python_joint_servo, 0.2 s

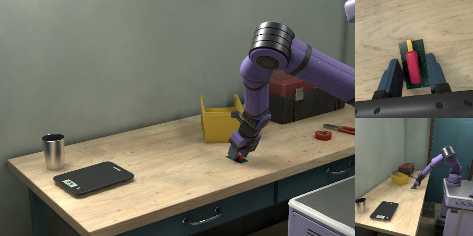R joints 111 -58 126 127 -56 -29 -80, 746 123 23, 50 -1 -87, 0 -100 1, 39. Camera -726 1382 793, 78 -54 -31, -57 -82 -2
arm.servo_j([1.940, -1.008, 2.192, 2.222, -0.976, -0.499, -1.400])
arm.gripper.move(0.039)

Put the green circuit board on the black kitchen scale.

arm.servo_j([1.993, -0.950, 2.245, 2.203, -1.107, -0.448, -1.330])
arm.gripper.move(0.001)
